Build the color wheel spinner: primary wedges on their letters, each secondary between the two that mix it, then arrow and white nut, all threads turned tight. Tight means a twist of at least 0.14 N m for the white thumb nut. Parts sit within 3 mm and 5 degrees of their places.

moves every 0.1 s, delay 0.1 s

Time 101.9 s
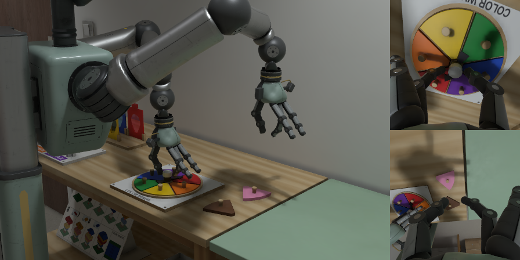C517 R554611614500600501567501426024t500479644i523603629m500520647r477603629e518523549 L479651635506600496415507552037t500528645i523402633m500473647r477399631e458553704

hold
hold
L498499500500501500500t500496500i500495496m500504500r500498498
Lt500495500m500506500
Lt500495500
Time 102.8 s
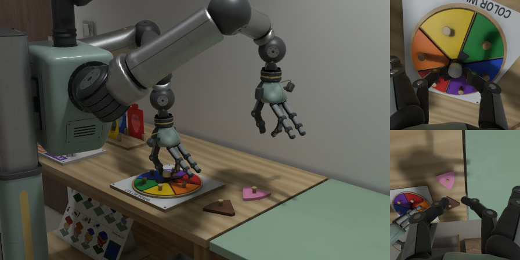C517 R554611614500600501567501426024t500479644i523603629m500520647r477603629e518523549 L479651635506600496415507552024t500522645i523398630m500480647r477400631e458553704

L499500500500526500500t500493497i500501501m500512495r500500499
L499499500500541500500t500488495i500505504m500518492r500503503e497492503
L499499501499552500500t500487495i500508506m500519492r500506505
L499499500499558500500t500487495i500507506m500520492r500506505
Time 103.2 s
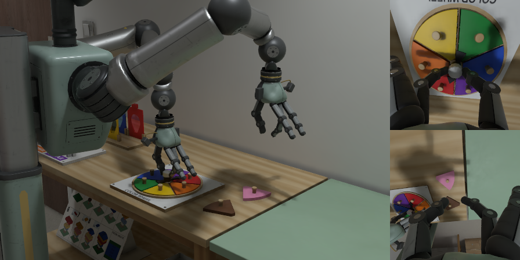C517 R554611614500600501567501426024t500479644i523603629m500520647r477603629e518523549 L479651635504600495439507579021t500521645i523400631m500482646r477402633e457552704

L499498500499559500500i500506505r500506505e500490495
L499498500499560499500i500507504r500505504
L499498500499559499500
L499498500499559500500e503486488
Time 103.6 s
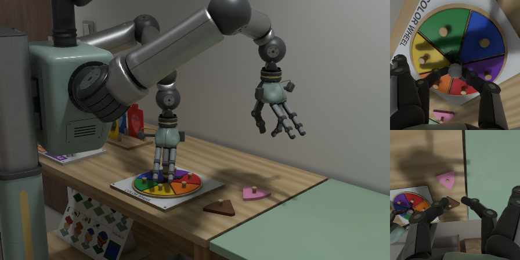C517 R554611614500600501567501426024t500479644i523603629m500520647r477603629e517523549 L479652635498600493521507597020t500520644i523408638m500482646r477409639e457548703

L499498500499559500500
L498498500499559499500
L498498500499559499500i500495497r500501501e503485482
L498498500500559500500
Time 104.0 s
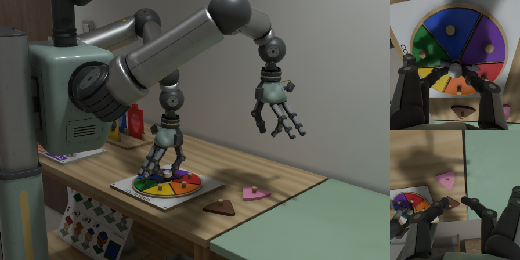C517 R554611614500600501567501426024t500479644i523603629m500520647r477603629e518523549 L479652635494600497589507546020t500520644i523416643m500482646r477410640e459543697

L498498501500558500500
L498498501499558500500e500483483
L498498501499558500500
L498498501499559500500
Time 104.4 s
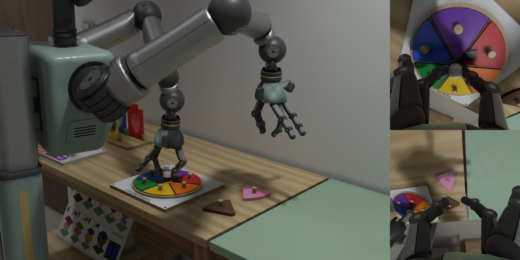C517 R554611613500600501567501426024t500479644i523603629m500520647r477603629e517523549 L479652635493600503592507461020t500521644i523412641m500482646r477412641e459535689

L498498501499558500500
L498498501499558499500e497485485
L498498501499559499500
L498498501499559500500
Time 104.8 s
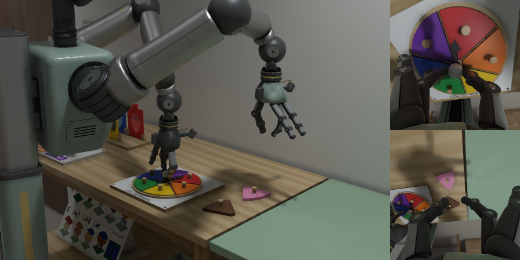C517 R554611614500600501567501426024t500479644i523603629m500520647r477603629e517523549 L479652635498600507529507404020t500521644i523411640m500483646r477413641e459529682

L498498501499558500500e494487490
L498498501499558499500
L498498501499557499500
L498498501499550500500
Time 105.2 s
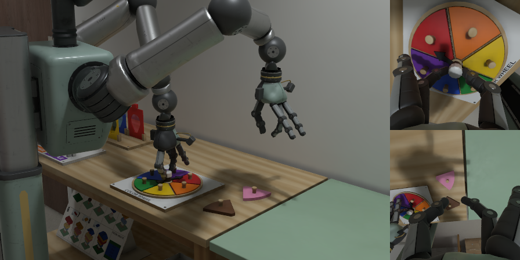C517 R554611614500600501567501426024t500479644i523603629m500520647r477603629e517523549 L479652635504600506444507417020t500521644i523411640m500483646r477413641e456523677

L498498501500539500500
L498498501500522499500
hold
hold
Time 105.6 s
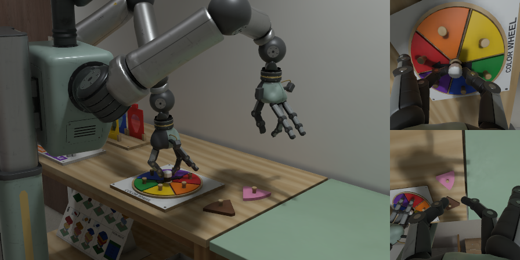C517 R554611614500600501567501426024t500479644i523603629m500520647r477603629e517523549 L479652635506600503408507462020t500521644i523411640m500483646r477413641e455521676

hold
Lt500493498m500510497
Lt500499500m500501500r500499500
Lt500501500m500499500
L499498501500497500500
L499499501500487500500t500501499m500500499e501501500
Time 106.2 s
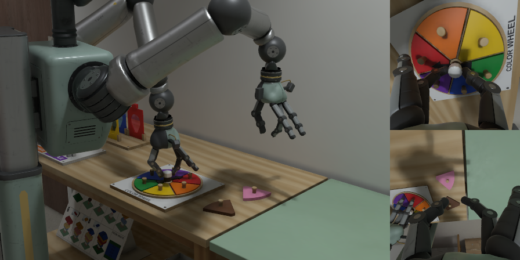C517 R554611614500600501567501426024t500479644i523603629m500520647r477603629e517523549 L479652635507600503408507462023t500522645i523411640m500481647r477413641e455521676

L499499500500475500500t500501499m500500499r500501501
L499499500500462500500t500505500i500499499m500495500r500499500
L499499500500451500500t500507500i500493495m500492500r500493495
L499500500500447500500t500507500i500491493m500493500e506511505
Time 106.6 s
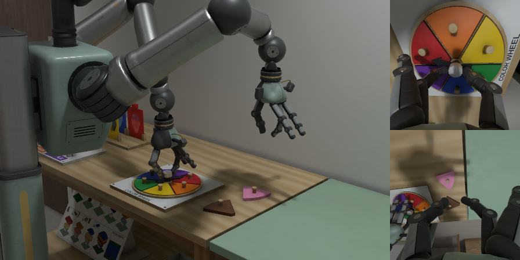C517 R554611614500600501567501426024t500479644i523603629m500520647r477603629e518523549 L479652635505600505427507433027t500524644i523411640m500479647r477412641e456522677

L499500500501446500500t500503500i500492494m500497500r500488491
L499499500501446500500t500500501
L499499500501445500500t500499500i500496497
L499500500501445500500i500490492r500494495
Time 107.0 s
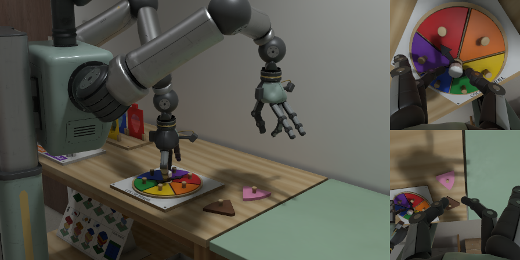C517 R554611614500600501567501426024t500479644i523603629m500520647r477603629e518523549 L479652635500600507497507400038t500529645i523407637m500473647r477404635e458527680

L499500501500446500500e502513513
L499499500500445500500r500497497
L499499500501446500500
L498500500501446500500
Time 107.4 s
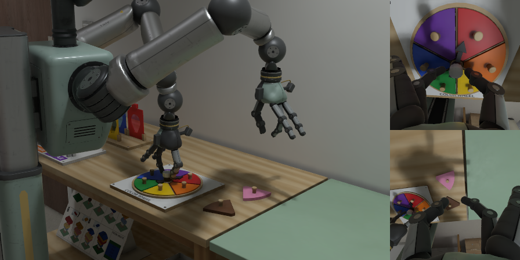C517 R554611614500600501567501426024t500479644i523603629m500520647r477603629e517523549 L479652635495600504571507430037t500528645i523399631m500474647r477398630e459532686

L499499500501445500500r500497497e499513518
L499499501501446500500
L499499500501446500500
L499500500500446500500
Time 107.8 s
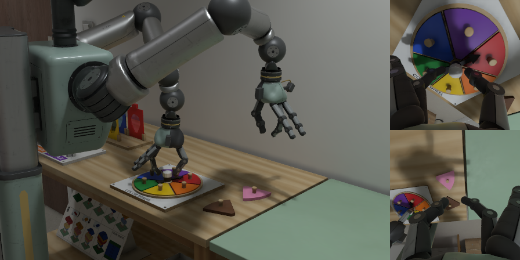C517 R554611614500600501567501426024t500479644i523603629m500520647r477603629e517523549 L479651635493600500600507504037t500528645i523399630m500474647r477400631e459539693

L499500500500446500500e496513516
L498500501501446500500
L498499500501446500500
L498499500500445500500
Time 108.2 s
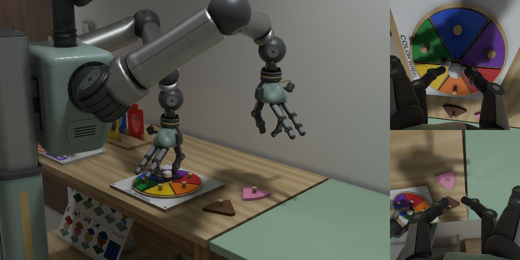C517 R554611614500600501567501426024t500479644i523603629m500520647r477603629e517523549 L479652635495600495566507575037t500528645i523399630m500474647r477400631e458545700

L499499500500446500500e497510510
L499499500501446500500
L499499500501446501500
L499500500500445500500e500509504
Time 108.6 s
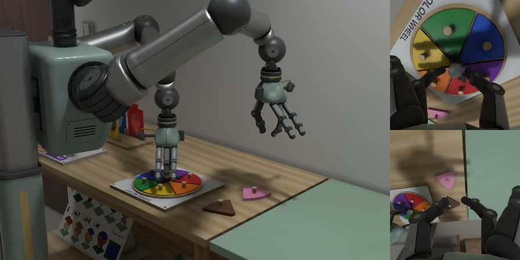C517 R554611614500600501567501426024t500479644i523603629m500520647r477603629e517523549 L479651635501600493490507599037t500528645i523399630m500474647r477400631e457550704

L499500500501446500500
L498499500501454500500
L499499500500462500500
L499499500500477500500
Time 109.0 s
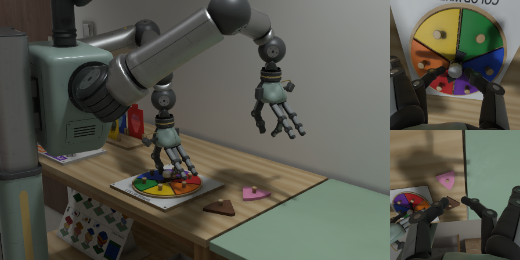C517 R554611614500600501567501426024t500479644i523603629m500520647r477603629e517523549 L479651635505600496424507565037t500528645i523399630m500474647r477400631e458553704

hold
hold
hold
hold
L498500500t500497500i500499499m500504500r500498498
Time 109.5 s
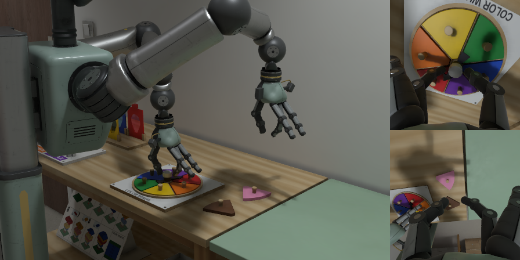C517 R554611614500600501567501426024t500479644i523603629m500520647r477603629e517523549 L479651635506600497412507548037t500528645i523399630m500474647r477400631e458554704

L498500500500501499500t500496500m500505500
L499500500t500496500m500505500
L499500501500501500500t500496500m500505500
Lt500496500m500505500
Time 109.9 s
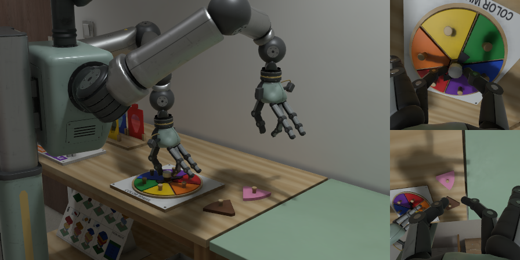C517 R554611614500600501567501426024t500479644i523603629m500520647r477603629e517523549 L479652635506600497413507549029t500525645i523399631m500478647r477400632e458554704

L499499500500502500500t500496500m500505500
L499499500500512500500t500496500m500501500e499496501
L499499500500526500500t500500501m500502499
L499499500499539500500t500496499i500499499m500509497r500498498
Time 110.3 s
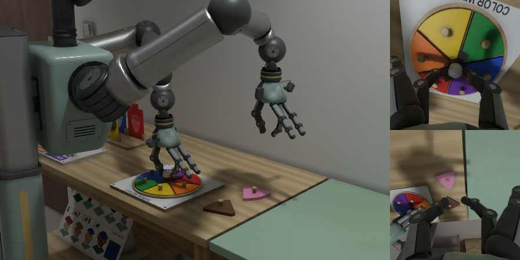C517 R554611614500600501567501426024t500479644i523603629m500520647r477603629e517523549 L479652635505600496420507560024t500522645i523399631m500480647r477400632e458554704

L499500500499548500500t500491497i500502502m500517494r500501501e497494502
L499500501499553499500t500487495i500506505m500520492r500505504
L499499501500555499500i500508506r500506505
L499499501500555500500t500487495i500508506m500520492r500507505e500489496
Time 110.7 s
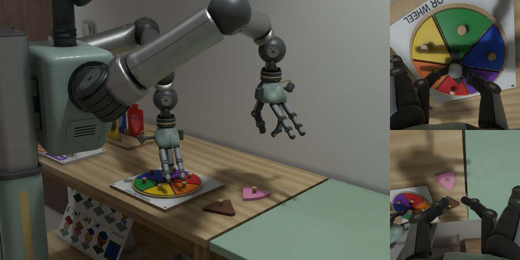C517 R554611614500600501567501426024t500479644i523603629m500520647r477603629e518523549 L479652635502600493480507598021t500521645i523403634m500482646r477403635e457551705

L499499500499554500500t500488496i500506504r500506504
L499499500499554500500i500506504
L499499500500554499500i500506504r500505503e503487489
L499499500500555499500i500506503r500506503
